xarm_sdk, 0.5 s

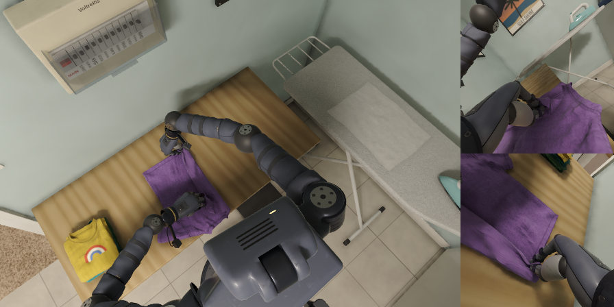R 625 -79 33, -4 -36 -93, 9 93 -36, 0, tips 16 39 124, 22 50 125, 8 50 127, -13 46 122, -27 49 110. L 371 -15 42, -1 -45 -89, 1 89 -45, 0, tips 17 -44 123, 22 -51 126, 8 -50 127, -12 -47 122, -28 -49 109. Base. Camera 80 71 1266, 30 -24 -92, -62 -79 0
right.set_servo_cartesian([624.7, -79.3, 33.0, -158.9, 0.0, 174.4])
right.set_gripper_position(0)
right.move_thumb(15.5, 39.4, 124.5)
right.move_index(22.4, 49.6, 125.5)
right.move_middle(8.3, 49.7, 126.9)
right.move_ring(-12.8, 46.5, 122.0)
right.move_little(-27.1, 49.3, 109.6)
left.set_servo_cartesian([370.8, -15.2, 41.7, -153.0, -0.4, 179.0])
left.set_gripper_position(0)
left.move_thumb(16.8, -44.5, 123.3)
left.move_index(21.7, -50.8, 125.8)
left.move_middle(7.6, -50.1, 127.0)
left.move_ring(-12.5, -47.0, 121.9)
left.move_little(-27.7, -49.3, 109.3)
base.move(0.0, 0.0, 0.0)

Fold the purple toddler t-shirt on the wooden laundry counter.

right.set_servo_cartesian([624.7, -79.4, 30.0, -157.7, 0.0, 174.3])
right.move_thumb(19.2, 73.2, 107.1)
right.move_index(18.2, 29.5, 115.7)
right.move_middle(4.7, 37.5, 120.0)
right.move_ring(-12.7, 47.3, 122.0)
right.move_little(-27.5, 49.7, 109.6)
left.set_servo_cartesian([370.9, -14.5, 34.9, -152.2, -0.1, 178.2])
left.move_thumb(19.1, -74.0, 107.2)
left.move_index(18.2, -29.2, 115.9)
left.move_middle(4.6, -38.0, 120.2)
left.move_ring(-12.5, -47.2, 121.8)
left.move_little(-27.6, -50.1, 109.3)
base.move(0.1, 0.0, 0.0)
